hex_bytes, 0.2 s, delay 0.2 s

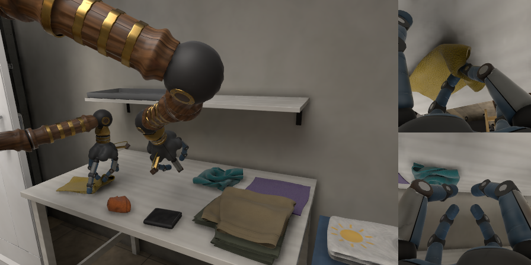R -110 384 1014, 21 74 64, -51 -47 71, 40, tips 0 -30 179, 30 0 179, 0 30 179, -30 0 179. L -449 498 1126, -10 99 2, 97 10 -20, 5, tips 0 1 177, 116 0 177, 0 -24 177, -115 0 177. Base. Camera 545, -1 25 97, 100 3 0

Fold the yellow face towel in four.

800800800800800800CAA8008008008008008008008008008008008008047FB7F4800800800FF7800800800800800800800800800800800800800800800
